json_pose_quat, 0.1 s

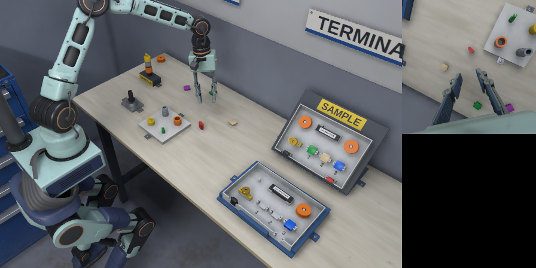R 542 -172 98, -5 -17 -98, -63 77 -10, 42. Base. Camera -213 -900 905, 51 51 -69, 70 -71 -1
{"arm": {"position": [0.542, -0.172, 0.098], "rotation": [0.052, 0.333, -0.939, 0.074], "gripper": 0.042}, "base": [0.000, 0.000, 0.000]}

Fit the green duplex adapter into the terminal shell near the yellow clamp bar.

{"arm": {"position": [0.576, -0.150, 0.097], "rotation": [0.063, 0.404, -0.909, 0.083]}}
